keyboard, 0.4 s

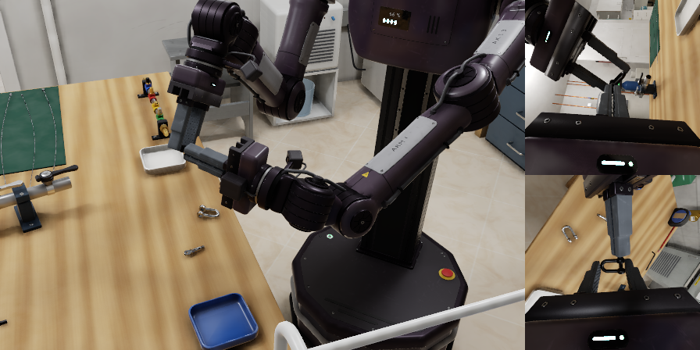R -127 506 802, -28 83 -48, -31 -55 -77, 39. L -106 508 774, -88 -13 46, -15 99 1, 2. Camera 665, 1 58 82, 100 -1 0

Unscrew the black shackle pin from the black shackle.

R> x10 L> d1 i45 e7 l24 x2
